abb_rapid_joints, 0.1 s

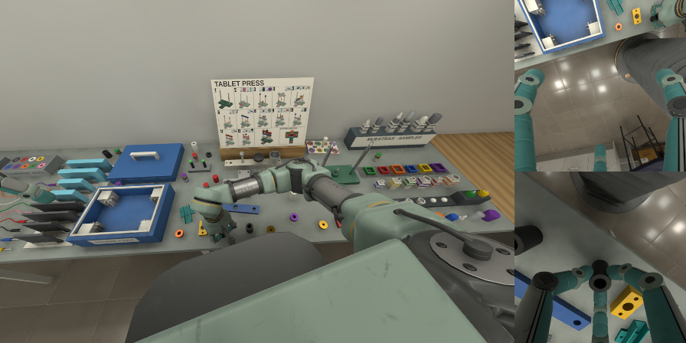R joints 57 10 -90 105 -161 114 156, 355 31 38, 0 0 -100, 17 99 0, 22, tips 0 -18 146, 16 8 146, -17 10 146. L joints 132 67 -96 122 -111 138 -83, 329 331 451, 0 0 -100, 0 -100 0, 142, tips 0 82 147, 71 -41 147, -71 -41 147. Torso joints 471. Base. Camera 98 -21 681, 59 -20 -78, -31 -95 0
T_ROB_R: MoveAbsJ [56.8,10.1,-89.6,105.4,-160.8,113.7,156.3], vmax, fine, tool0;
T_ROB_R: g_MoveTo 21.6;
T_ROB_R: Set_thumb [0.0,-18.4,146.0];
T_ROB_R: Set_index [15.7,8.5,146.4];
T_ROB_R: Set_middle [-17.4,10.2,146.0];
T_ROB_L: MoveAbsJ [131.6,66.6,-96.0,122.1,-110.6,138.0,-82.6], vmax, fine, tool0;
T_ROB_L: g_MoveTo 142.1;
T_ROB_L: Set_thumb [0.0,82.0,146.6];
T_ROB_L: Set_index [71.1,-41.1,146.5];
T_ROB_L: Set_middle [-71.1,-41.0,146.5];
Set_torso [470.9];
Set_base [0.0,0.0,0.0];

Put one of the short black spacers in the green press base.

T_ROB_R: MoveAbsJ [57.4,10.1,-89.4,106.0,-160.5,114.3,156.4], vmax, fine, tool0;
T_ROB_R: g_MoveTo 6.6;
T_ROB_R: Set_thumb [0.0,-11.3,142.8];
T_ROB_R: Set_index [6.1,3.3,141.9];
T_ROB_R: Set_middle [-8.6,5.5,141.7];
Set_base [0.0,0.1,0.0];
